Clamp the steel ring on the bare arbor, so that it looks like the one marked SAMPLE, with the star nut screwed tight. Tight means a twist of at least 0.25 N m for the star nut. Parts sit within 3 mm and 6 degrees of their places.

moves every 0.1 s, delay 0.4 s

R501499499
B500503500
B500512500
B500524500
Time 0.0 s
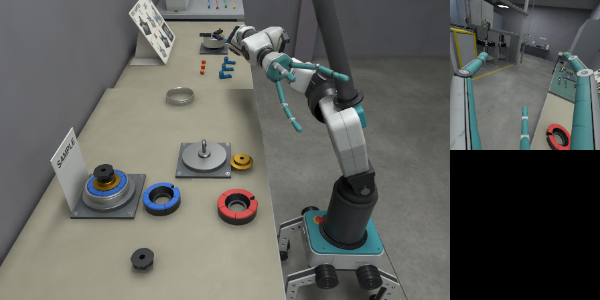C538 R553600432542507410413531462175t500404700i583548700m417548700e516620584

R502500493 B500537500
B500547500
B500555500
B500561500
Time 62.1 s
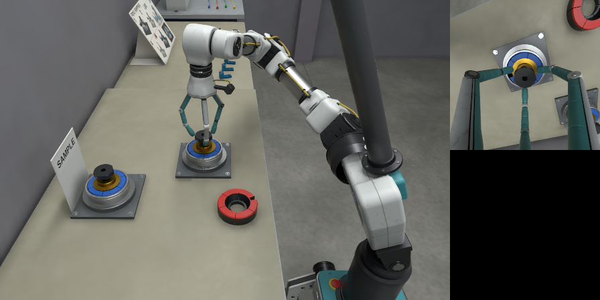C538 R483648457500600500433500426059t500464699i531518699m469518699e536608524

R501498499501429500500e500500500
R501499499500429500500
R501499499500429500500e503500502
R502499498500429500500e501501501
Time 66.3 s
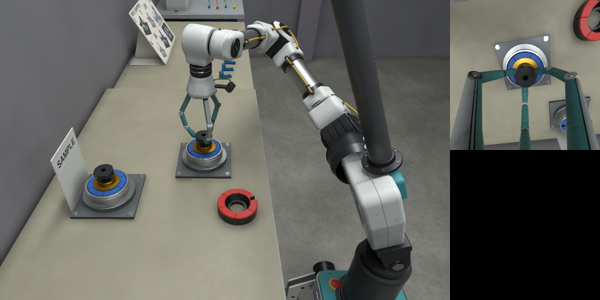C538 R483648457500600500429500429043t500472698i525515699m476514698e543598523

R501498497500571500500e498504501
R501498497500572500500
R501498498499571500500e500502501
R501498498499571500500t500526492m536483486e499504502
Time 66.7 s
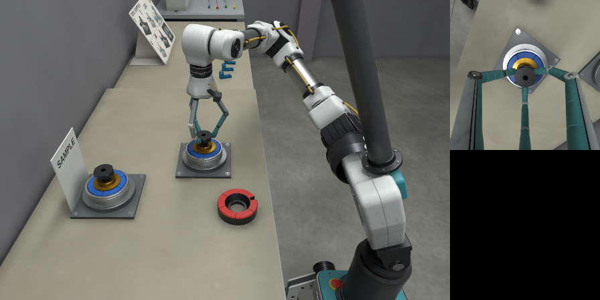C538 R483648457500600500400500493043t500472698i525514699m476514698e543598523

R501498498500571500500
R500498498500568500500
R500498498500549500500
R500498499500527501500
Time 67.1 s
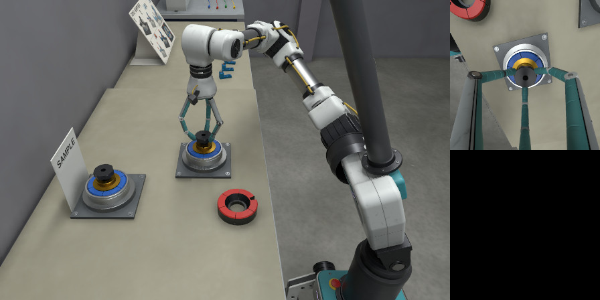C538 R483648457500600500434500575043t500472698i525515699m476514698e543597522

hold
hold
R500498499500501500500
hold
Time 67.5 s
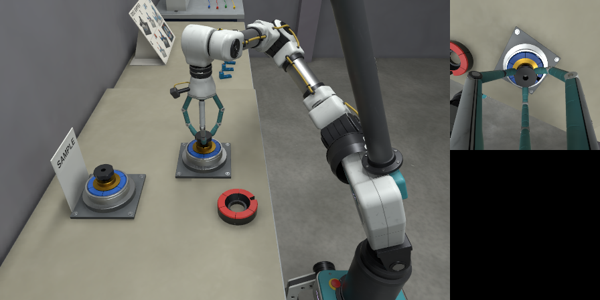C538 R483648457500600500502500600044t500472698i526514699m477514698e543596522

hold
hold
Rt500513497i481489494m519491494
Rt500501500i500500501m500500501
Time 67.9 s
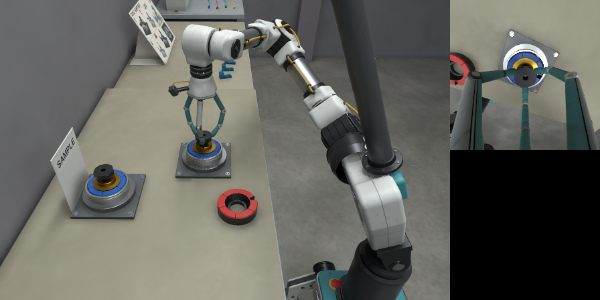C538 R483648457500600500512500599044t500472698i526514699m477514698e543596522

Rt500499500i501500500m499500500
R501498499500496500500t500499500i501500500m499501500
R501499499500477500500t500498499i501500499m499501499
R501499499500455500500t500498500i502501500m499501500
R501499499500438500500t500497500i503502500m498502500e492515504
R501499499500431500500t500499500i502501500
R501499499500429500500t500499500m497501500
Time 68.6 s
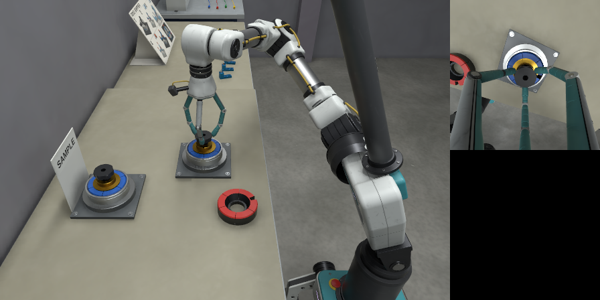C538 R483648456500600500511500599048t500470698i527515699m474515699e543596522

R501498499500429500500t500498501i501501500m497501500e493515504
R501499499500429500500
R501498499500429500500t500498501
R501499499500428500500e490515501
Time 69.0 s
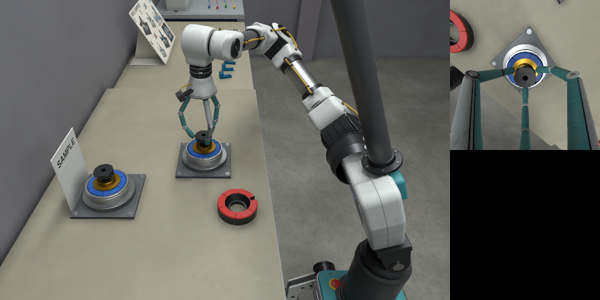C538 R483648457500600500464500593054t500467698i530517699m472517699e541600523

R501499499500428500500m499500501
R501498499501428500500
R501498499501429500500e496508501
R501499499501429500500e498503500
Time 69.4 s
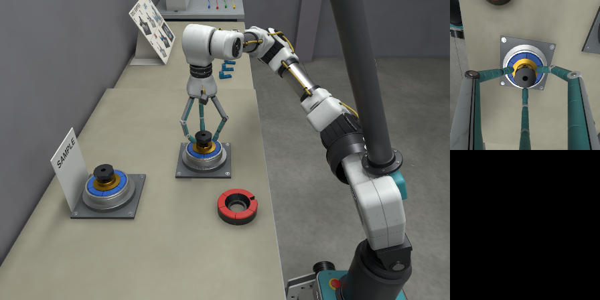C538 R483648456500600500404500528058t500465699i531518699m469518699e538604524

R501499499500429500500
R502499499500428500500e500502501
R501499499500428500500e500502501
R501498499500428500500e500502501
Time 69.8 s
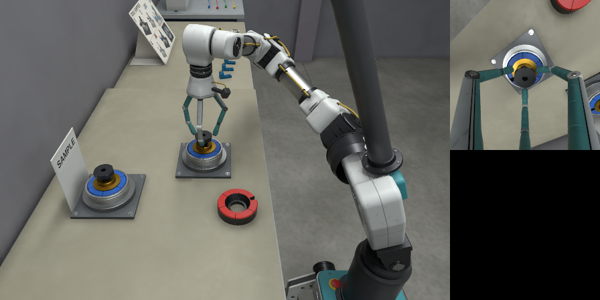C538 R483648457500600500409500458059t500464699i531518699m468518700e536608524

R502498499500429500500e501501501
R500500499501429500500
R501499499500429500500e500500500
R501498498500428500500e499502500
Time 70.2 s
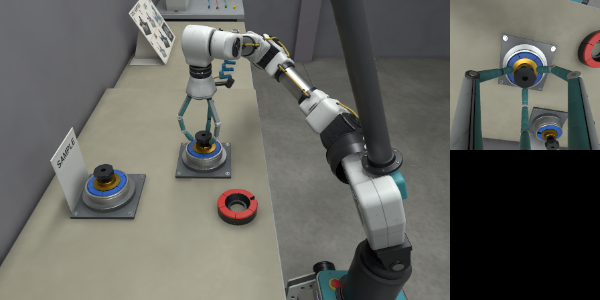C538 R483648457500600500479500402059t500464699i531518699m468518700e536608524

R501498499500428500500e500502501
R501498499500428501500e500502501
R501499499500429501500e500504502
R502499499500429501500e502499501
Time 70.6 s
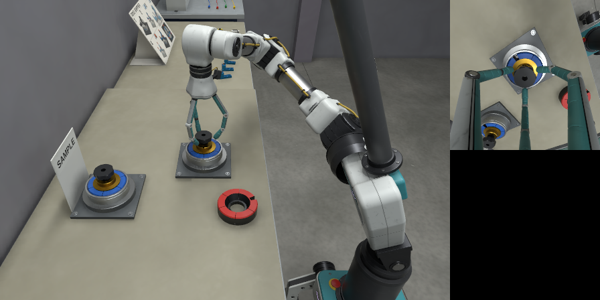C538 R483648457500600500556500417059t500464699i531518699m468518700e535609524

R501499499500429500500
R501499499501428500500e497507501
R501498499500432500500
R501499499500451500500
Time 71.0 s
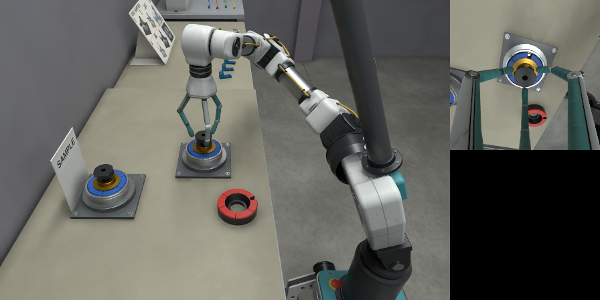C538 R483648457500600500599500485059t500464699i531518699m468518700e536608524

R501499499500473500500
R501499499
hold
hold
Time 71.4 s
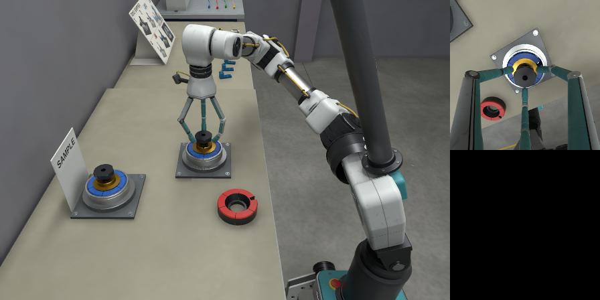C538 R483648457500600500579500561059t500464699i531518699m468518700e535609524

hold
Rt500505501i496498501m505497500
Rt500511501i491495501m510494500
Rt500504499i495497499m506497498
